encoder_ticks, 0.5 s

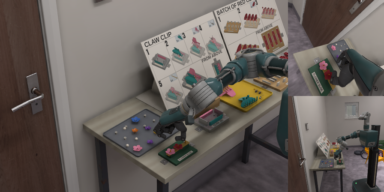R joints 71 25 -84 116 37 -87 70, 483 58 52, 1 -8 -100, 96 29 -1, 17, tips 17 24 107, 17 69 108, 7 43 74, -10 40 66, -21 39 60. Torso joints 629. Camera -207 1178 1056, 49 -69 -53, -82 -57 -2
2853,2329,1087,3364,2473,1057,2845,17,17,24,107,17,69,108,7,43,74,-10,40,66,-21,39,60,629

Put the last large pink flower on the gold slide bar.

2850,2140,1140,3033,2475,967,3038,17,17,24,107,17,68,108,7,43,74,-10,40,65,-22,39,59,628
